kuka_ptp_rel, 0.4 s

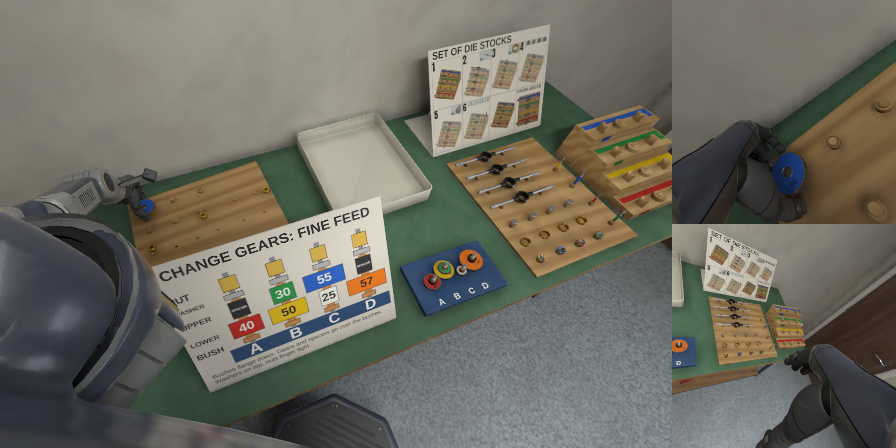R joints 78 80 -45 102 77 -100 13, 432 -400 451, 0 0 -100, 100 0 0, 96, tips 15 -12 123, 21 106 124, 4 106 125, -13 107 122, -28 104 102. L joints 81 67 -113 32 94 -21 3, 386 729 29, 0 -1 -100, -68 -74 1, 45, tips 15 -6 125, 15 -87 126, 6 -44 74, -10 -40 66, -21 -39 60. Torso joints 739. Base. Head 24 56. Camera 98 29 739, 52 23 -83, 40 -92 0

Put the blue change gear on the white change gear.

L: GRIP(37.8)
L: SET_thumb({thumb_x 0.0, thumb_y -4.1, thumb_z 0.0})
L: SET_index({index_x 0.0, index_y 5.1, index_z 0.0})
